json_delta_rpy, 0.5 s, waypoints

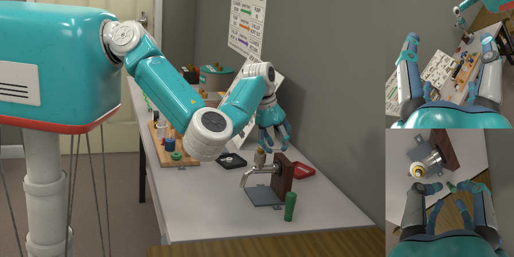R 164 -657 1090, 12 -32 -94, -71 -69 15, 39, tips 0 -26 123, 26 0 123, 0 26 123, -27 0 123. L 438 187 1301, -18 -98 -7, -98 18 -4, 126, tips 0 73 123, 73 0 123, 0 -73 123, -73 0 123. Base. Camera -998 -710 1561, 90 24 -36, 27 -96 5

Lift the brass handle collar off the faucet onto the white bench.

{"right": {"position": {"x": 35.2, "y": 39.7, "z": 18.8}, "rotation": {"roll": 14.8, "pitch": 3.1, "yaw": -18.4}, "thumb": {"thumb_x": 0.0, "thumb_y": 0.8, "thumb_z": 0.0}, "index": {"index_x": 0.1, "index_y": 0.0, "index_z": 0.0}, "middle": {"middle_x": 0.0, "middle_y": -0.1, "middle_z": 0.0}, "ring": {"ring_x": 0.5, "ring_y": 0.0, "ring_z": -0.5}}, "left": {"position": {"x": 0.0, "y": 0.0, "z": -0.3}}}
